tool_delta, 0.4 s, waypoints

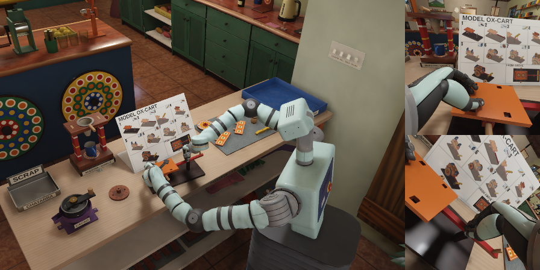R -32 1195 1383, -1 100 1, -50 -2 87, 0, tips 12 34 105, 18 40 105, 4 40 104. L -171 1182 1295, 41 66 63, 83 1 -55, 20, tips 13 -23 105, 18 -55 105, 4 -56 105. Base. Camera 2088, 2 60 80, 100 -4 0

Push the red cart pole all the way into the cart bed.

R502502507500500500500t500504498i500501500m500501501 L494500505499499499504t500500500i500500500m497494502 B500500500
